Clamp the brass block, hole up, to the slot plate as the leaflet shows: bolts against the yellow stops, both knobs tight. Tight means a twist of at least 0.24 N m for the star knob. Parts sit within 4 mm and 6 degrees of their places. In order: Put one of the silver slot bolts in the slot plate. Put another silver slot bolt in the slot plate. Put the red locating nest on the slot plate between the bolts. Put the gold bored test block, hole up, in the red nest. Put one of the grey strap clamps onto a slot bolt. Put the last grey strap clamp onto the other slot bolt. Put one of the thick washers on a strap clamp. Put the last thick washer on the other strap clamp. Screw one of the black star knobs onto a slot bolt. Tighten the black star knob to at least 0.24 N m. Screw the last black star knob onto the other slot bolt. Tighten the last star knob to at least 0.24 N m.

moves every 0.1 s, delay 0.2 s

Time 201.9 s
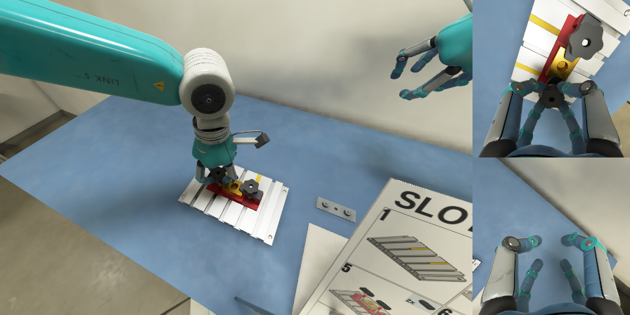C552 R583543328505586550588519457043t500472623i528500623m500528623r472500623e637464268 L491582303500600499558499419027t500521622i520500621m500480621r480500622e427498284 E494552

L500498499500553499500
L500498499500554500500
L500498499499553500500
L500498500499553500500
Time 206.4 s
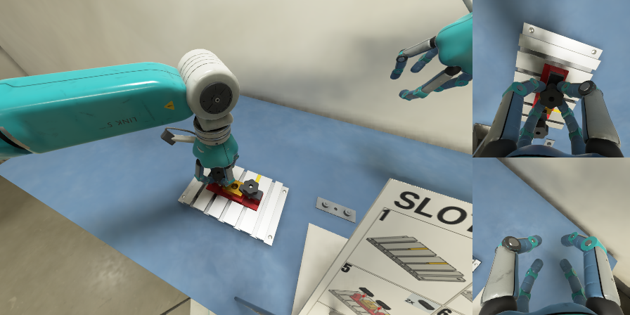C552 R583543328505586550588519457043t500472623i528500623m500528623r472500623e637464268 L491582302500600499445501584026t500521622i520500622m500481622r480500623e427520270 E494552

L500498500500554499500
L500498500500554499500
L500498500499554499500
L500498500499554499500
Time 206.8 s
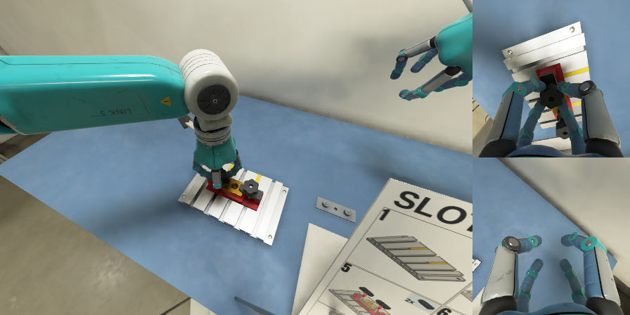C552 R583543328505586550588519457043t500472623i528500623m500528623r472500623e638464268 L491583302500600499515501599026t500521622i520500622m500481622r480500623e425513275 E494552

L500498500500554499500e500489508
L500498500500554499500
L500498500500555499500
L501498500500545499500
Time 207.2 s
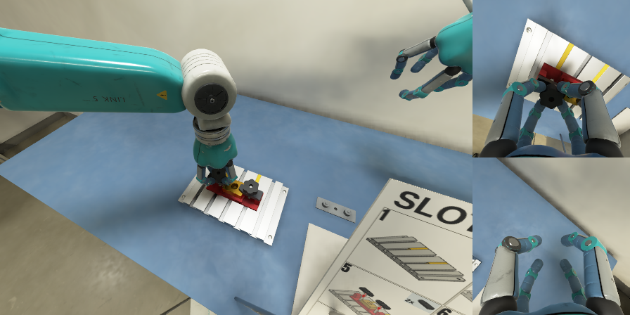C552 R583543328505586550588519457043t500472623i528500623m500528623r472500623e637464268 L490583302500600499581501559026t500521622i520500622m500481622r480500623e425508279 E494552

L500499499500484500500
hold
hold
hold
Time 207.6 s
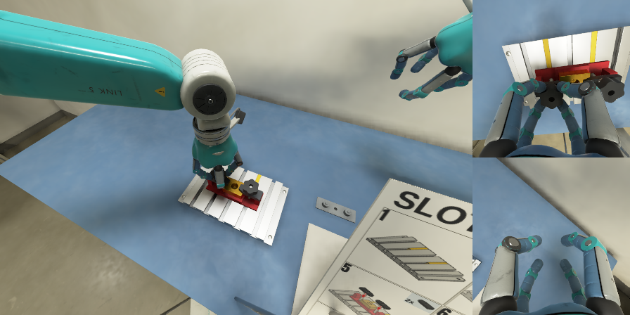C552 R583543328505586550588519457043t500472623i528500623m500528623r472500623e637464268 L490583302500600499589500545026t500521622i520500622m500481622r480500623e425507279 E494552

hold
L500499499500522500500t500484491i474499485m500526485r527499484
L500499499500541500500t500478487i467499477m500533477r534499476
L500499499500532500500t500477486i466499476m500534476r535499475
